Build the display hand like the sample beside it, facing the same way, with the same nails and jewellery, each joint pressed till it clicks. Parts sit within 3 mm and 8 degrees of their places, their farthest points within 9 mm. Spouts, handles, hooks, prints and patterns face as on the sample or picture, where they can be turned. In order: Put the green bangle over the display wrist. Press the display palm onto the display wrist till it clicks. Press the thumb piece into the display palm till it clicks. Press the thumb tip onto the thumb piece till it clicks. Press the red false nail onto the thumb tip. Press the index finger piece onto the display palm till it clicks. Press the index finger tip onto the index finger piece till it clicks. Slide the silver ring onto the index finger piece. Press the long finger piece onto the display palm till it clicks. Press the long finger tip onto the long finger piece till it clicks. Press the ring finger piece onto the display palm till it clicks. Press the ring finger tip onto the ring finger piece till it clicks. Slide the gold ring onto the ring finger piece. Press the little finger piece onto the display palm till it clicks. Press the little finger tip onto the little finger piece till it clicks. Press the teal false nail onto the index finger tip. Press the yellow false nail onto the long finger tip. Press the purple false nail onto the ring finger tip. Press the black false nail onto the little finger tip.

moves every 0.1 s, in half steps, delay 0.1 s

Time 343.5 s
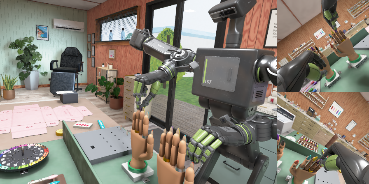C512 R503541390473594480414467462000t516542624i516553625m506546563r490543556l478542551e500483475 L541567365436574479570567523008t515464624i521442625m504442625r488442622l472440609e656533344

R499518504
R500522506
R499522504
Rt504519492r500500499
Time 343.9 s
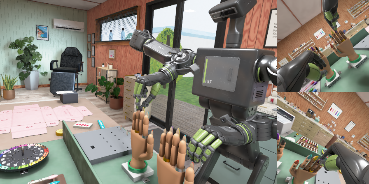C512 R503542391471593478414464463000t515544623i516555626m506546563r490543556l478542551e500484475 L542566365436574479570567523008t515464624i521442625m504442625r488442622l472440609e655533344

Rt502521491
hold
hold
hold
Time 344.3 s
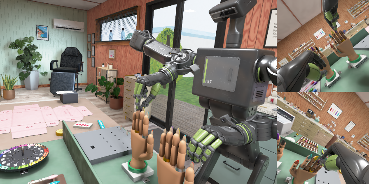C512 R503542390471593478414464463000t515545623i516556626m506546563r490543556l478542551e500485474 L542566365436574479570567523008t515464624i521442625m504442625r488442622l472440609e655533344

R499508504t501510496i502488495
R499500502t500499500i500499500
R499500502502500499500t500498500i500502500
Rt500496500i499503500
